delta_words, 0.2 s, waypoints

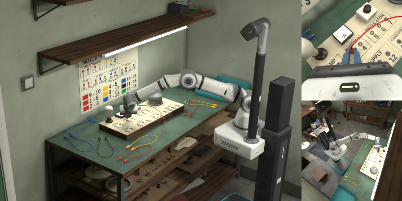R -142 1255 2609, -11 77 63, 99 0 17, 11. Base. Camera 1337, 0 40 92, 100 -1 0

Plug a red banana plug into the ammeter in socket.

R down 6 tipaway 0 close 11
